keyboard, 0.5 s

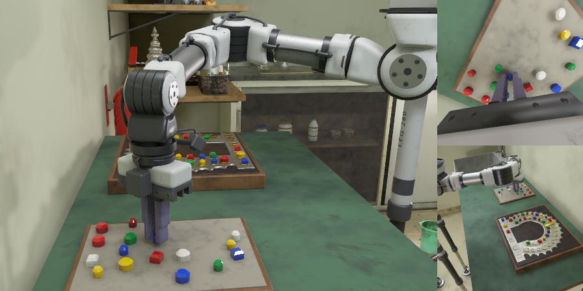R -97 328 635, 0 100 0, 83 0 -56, 13. Base. Camera 364, 0 28 96, 100 -1 0

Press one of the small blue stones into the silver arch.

> d4 r57 w54 e5 x13
